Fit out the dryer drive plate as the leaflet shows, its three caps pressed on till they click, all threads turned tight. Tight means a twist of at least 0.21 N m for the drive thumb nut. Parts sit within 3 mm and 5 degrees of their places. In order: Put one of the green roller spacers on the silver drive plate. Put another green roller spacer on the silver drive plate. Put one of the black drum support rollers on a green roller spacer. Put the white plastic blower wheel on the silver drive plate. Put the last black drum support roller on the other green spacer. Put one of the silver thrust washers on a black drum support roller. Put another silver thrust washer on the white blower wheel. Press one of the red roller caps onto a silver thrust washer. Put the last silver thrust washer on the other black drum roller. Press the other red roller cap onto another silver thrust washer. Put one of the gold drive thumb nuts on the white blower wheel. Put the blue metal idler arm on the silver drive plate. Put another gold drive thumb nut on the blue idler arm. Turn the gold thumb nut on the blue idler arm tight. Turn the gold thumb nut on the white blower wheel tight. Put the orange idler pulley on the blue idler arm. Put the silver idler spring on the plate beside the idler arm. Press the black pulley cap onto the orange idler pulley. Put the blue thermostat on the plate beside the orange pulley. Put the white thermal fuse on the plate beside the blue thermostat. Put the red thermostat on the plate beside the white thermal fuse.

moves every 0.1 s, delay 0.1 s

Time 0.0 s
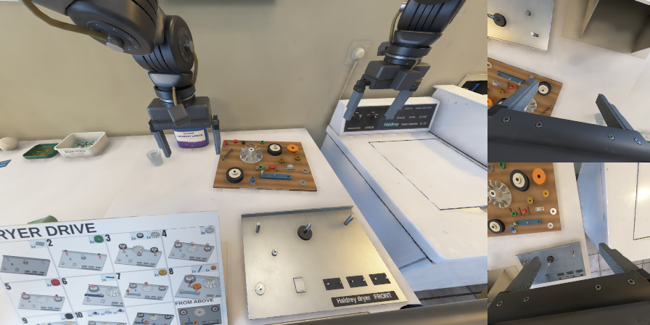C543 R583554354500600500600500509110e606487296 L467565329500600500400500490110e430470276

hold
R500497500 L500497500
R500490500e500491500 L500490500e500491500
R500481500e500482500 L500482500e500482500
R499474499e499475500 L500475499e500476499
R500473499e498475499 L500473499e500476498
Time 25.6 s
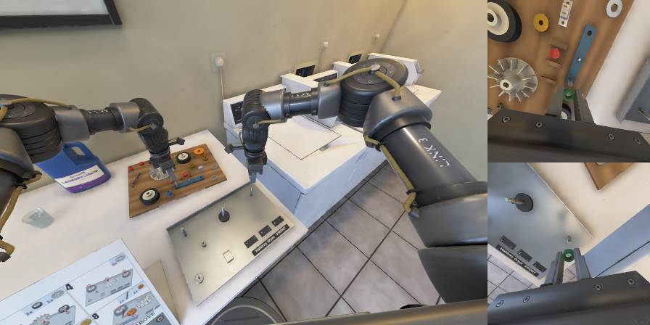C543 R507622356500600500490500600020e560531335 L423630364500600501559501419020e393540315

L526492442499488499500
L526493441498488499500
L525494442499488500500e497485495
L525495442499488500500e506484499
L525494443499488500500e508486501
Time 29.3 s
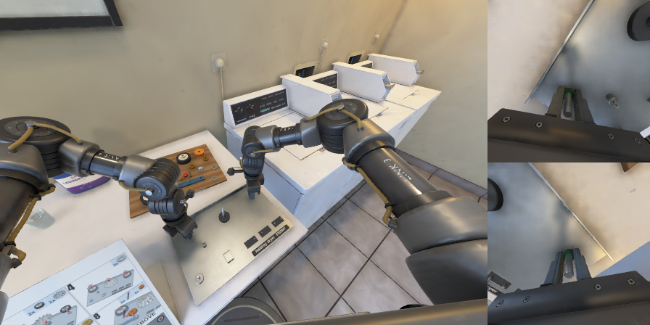C543 R507650357500600500489500599020e557551338 L446650313500600499585500448020e394551316

hold
R500500500500500500511 L500500500500500499511
hold
hold
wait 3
R500491500 L500494500
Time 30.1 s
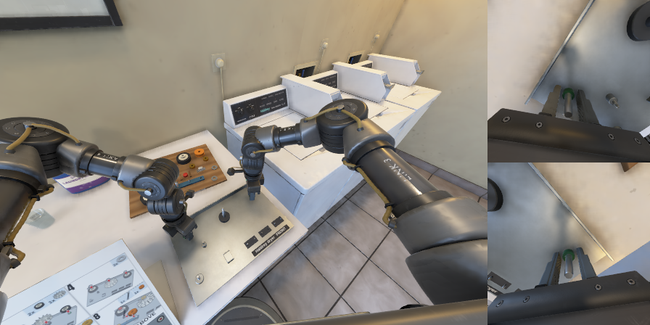C543 R507650357500600500489500599031e557551338 L447650313501600499585499448031e393551316

R500476500 L500482500
R500459500 L499468500
R500448499 L499459499
R501448499 L491459506500500501509
R500456500 L476467519
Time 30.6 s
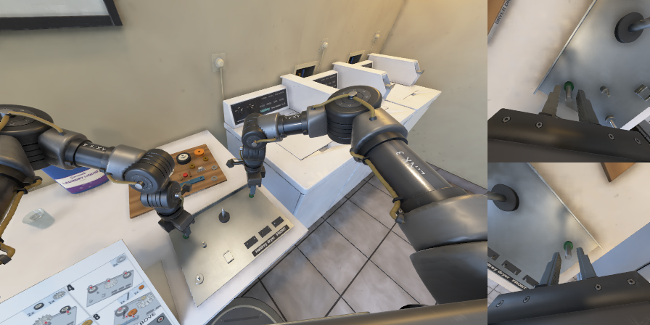C543 R507636357500600500489500599031e559542337 L446639313501600500585499448031e392543315

R500470500e502478496 L462480531500500500500
Re500486497 L454493537
R499497500 L452502538e472500481
L453507539e478503485
L454509539e484506489
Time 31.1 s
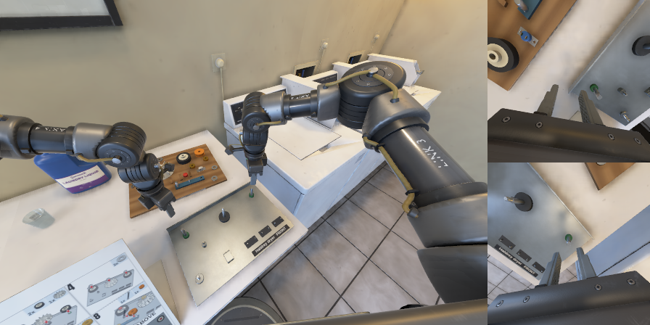C543 R507623357500600500489500599031e561532336 L429630327501600499585499448040e379536305

L454512538501500500500e488509492
L454513538
L456514536
R500500500 L463512530
L472509523
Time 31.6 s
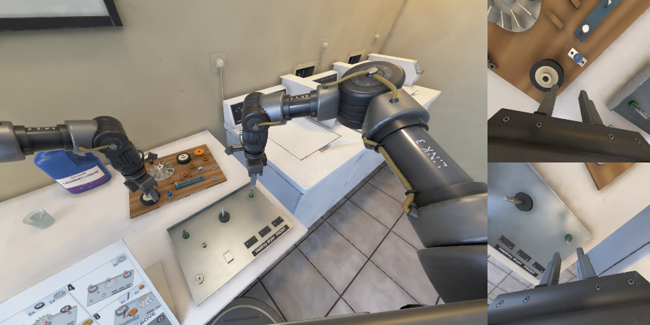C543 R507623357500600500489500599031e560532336 L406636346501600500585499448040e373540302

L484505514
L494502506
L499500501
hold
L500500500
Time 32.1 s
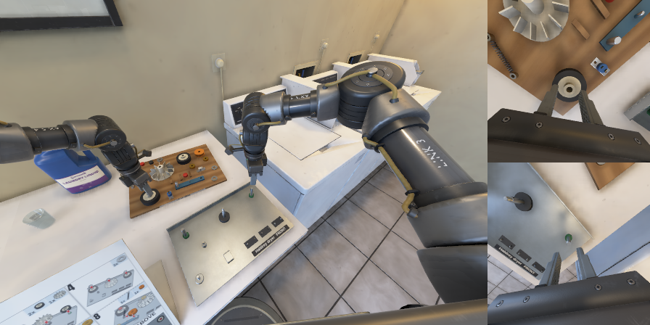C543 R507623357500600500489500599031e560532336 L398639352501600500585499448040e373542303

L500501500
L501506499500500501500
L501510498
L501512498
L500511500
L500507500
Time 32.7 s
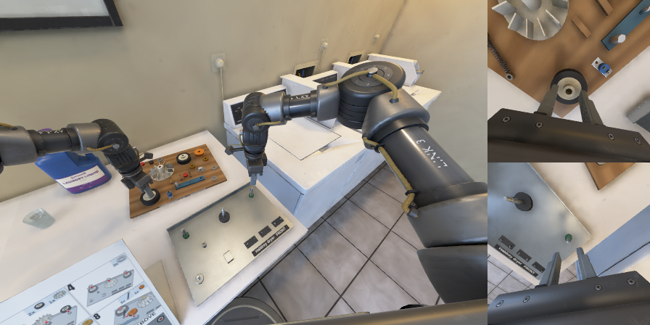C543 R507623357500600500489500599031e560532336 L398642352500600500585500448040e374544303

hold
hold
L501499500500500500475
hold
L500500500
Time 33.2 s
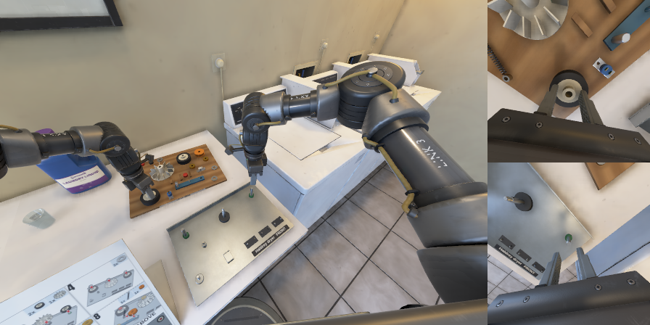C543 R507623357500600500489500599031e560532336 L398644352500600500585500448040e374545304

hold
hold
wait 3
L504487496
L511475490
L527468479
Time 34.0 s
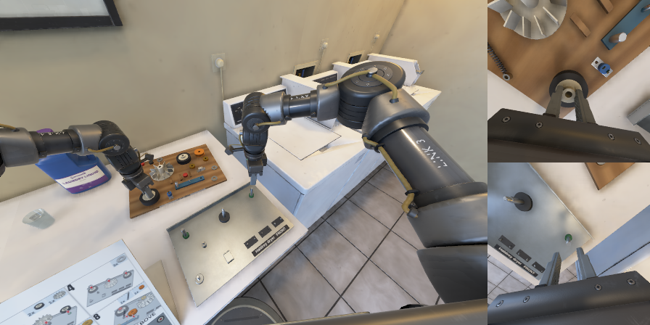C543 R507624356500600500489500599031e560532335 L399641351500600500585500448023e374544303

L542470466e499479495
L550474459e504480499
L553477456
L554479456
L554480456
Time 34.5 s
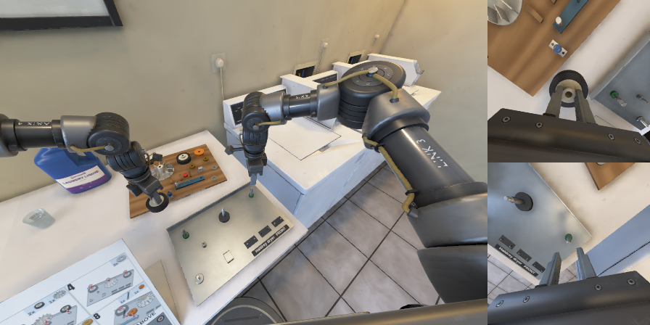C543 R507623357500600500489500599031e560532336 L420628334500600501585501448023e374535302

L553481457
L551481458e534481517
L541484466
L529488475
L515494487
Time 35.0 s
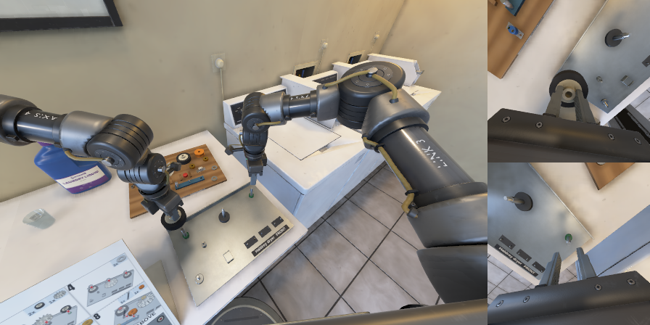C543 R507624357500600500489500599031e560533336 L442620316499600501585501448023e387527309

L505498495
hold
hold
hold
hold
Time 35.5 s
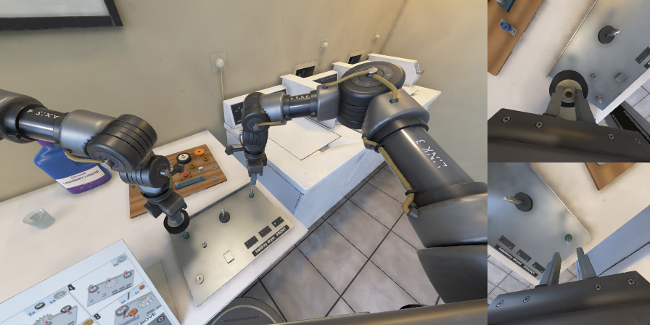C543 R507624357500600500489500599031e560533335 L446618313500600500585500448023e390525310

L501499500
L501499500
L501499500
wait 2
L500512500
L500523500
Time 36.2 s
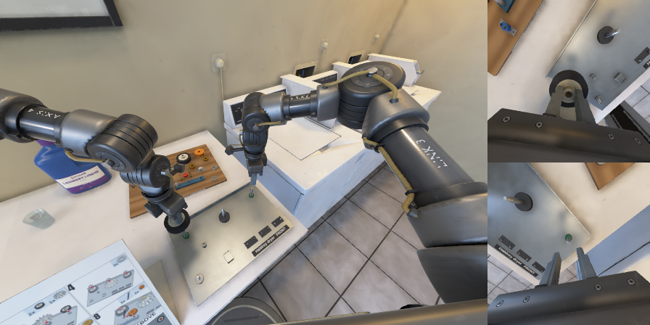C543 R507624357500600500489500599031e560533336 L446618313500600500585500448023e390525310

L499529500
L499526501
L500519500
L501512499
L501506499
